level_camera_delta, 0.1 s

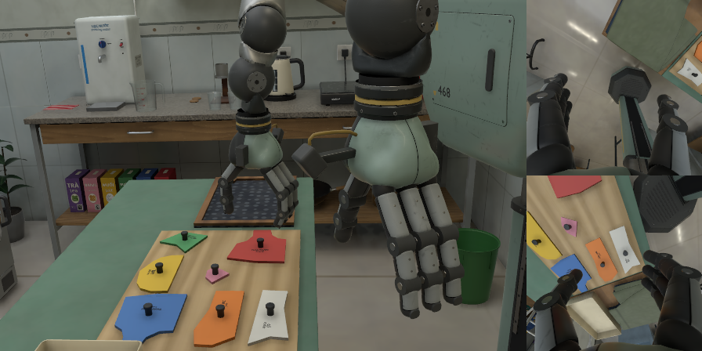R -26 370 890, -1 100 1, 91 1 -42, 90, tips 0 -58 145, 23 50 147, 0 50 147, -23 50 147. L 107 256 479, 0 100 0, -39 0 92, 126, tips 0 76 145, 23 -74 147, 0 -74 147, -23 -74 147. Base. Camera 570, -1 33 95, 100 4 0

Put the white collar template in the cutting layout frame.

R503540480499464501483t500509500i500489500m500489500r500489500 L500500501500500500500 B500500500
